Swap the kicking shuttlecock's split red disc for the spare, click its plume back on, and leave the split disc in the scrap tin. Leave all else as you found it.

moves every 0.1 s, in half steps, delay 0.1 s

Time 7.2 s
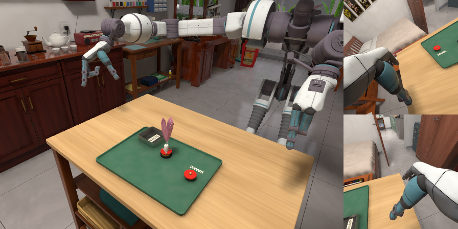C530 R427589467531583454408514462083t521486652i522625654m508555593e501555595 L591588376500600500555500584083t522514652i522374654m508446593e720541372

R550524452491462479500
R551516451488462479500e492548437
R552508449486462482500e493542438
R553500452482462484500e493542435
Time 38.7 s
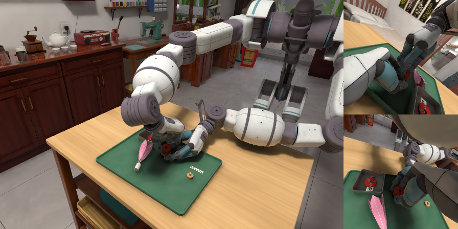C530 R501625402493598516586497551020t523529653i523583654m509556578e513554479 L500633405411544490489501599020t525471653i523416655m509444578e656613408

hold
R498508499
hold
R498510499
R497516498
R497522498
R498528499
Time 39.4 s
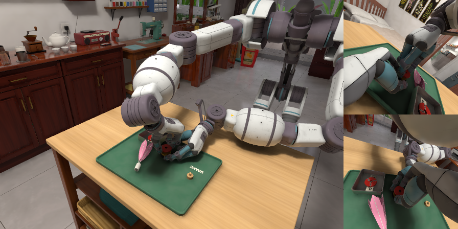C530 R501626402493599516586498551019t523530653i523583654m509556578e514554479 L500633405411544490489501599020t525470653i523416655m509444578e656613408

R498530499
R497526498
hold
hold
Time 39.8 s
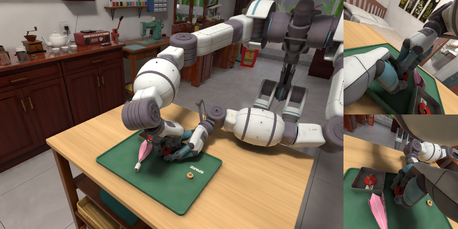C530 R501629402493598516586497552019t523530653i523583654m509556578e514556478 L500633405411544490489501599020t525470653i523416655m509444578e656613408

R498508499t502536488i506465487
R498504499t501513497i502488497
Rt501500500i500501500
Rt500499500
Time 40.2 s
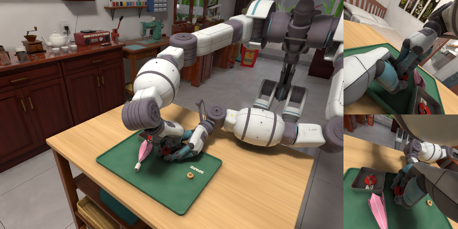C530 R501629402493598516586498552021t523529653i523584654m509556578e514556478 L500633405411544490489501599020t525470653i524416655m509444578e656613408

hold
Ri500500499
Rt500498500i499502500
R497500498t500494500i499507500m500499504
R498490499t499494500i499509501m500498508
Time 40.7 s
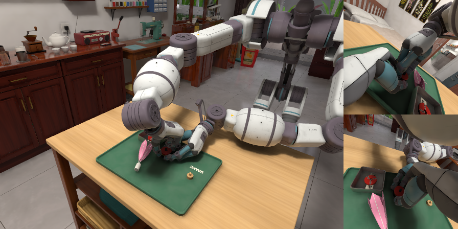C530 R501629402493598516586497552025t523526653i522587654m509556578e514556478 L500633405411544490489501599020t525471653i524416655m509444578e656613408

R497476498t498497500i499505500m500499510
R491464496497502500500t499501500i500501500m500499509e491474506
R486458492494506498500m500500506e490472507
R477470488485514497500i500499500m500500504
